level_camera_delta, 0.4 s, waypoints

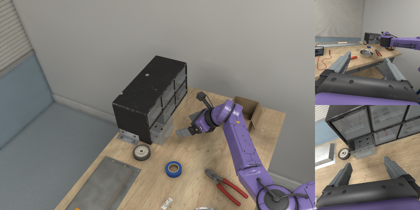R 44 830 762, -67 64 38, 55 9 83, 94. L 253 702 11, -47 7 88, 88 2 47, 94. Camera 1813, -6 68 73, 100 8 0

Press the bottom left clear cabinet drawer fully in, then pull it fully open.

R490527493509490496500 L501500500500500500500
